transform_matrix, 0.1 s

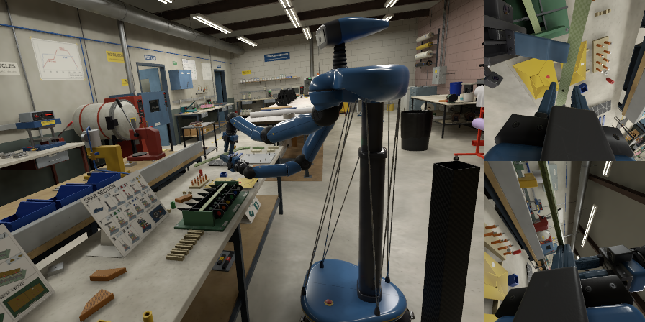R 726 -78 1023, 88 -32 34, -31 16 94, 2. L 714 -145 1045, 31 -15 -94, 89 -32 34, 32. Base. Camera -33 1493 1434, 36 -90 -25, -93 -35 -9
right matrix: 0.355 -0.308 0.883 0.726 0.934 0.157 -0.321 -0.078 -0.040 0.938 0.343 1.023; gripper: 0.002
left matrix: 0.349 0.886 0.306 0.714 0.936 -0.316 -0.154 -0.145 -0.039 0.340 -0.940 1.045; gripper: 0.032
base: 0.000 0.000 0.000

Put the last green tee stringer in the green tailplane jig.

right matrix: 0.355 -0.309 0.882 0.726 0.934 0.158 -0.321 -0.078 -0.040 0.938 0.344 1.023; gripper: 0.000
left matrix: 0.350 0.885 0.308 0.716 0.936 -0.316 -0.155 -0.146 -0.040 0.342 -0.939 1.039
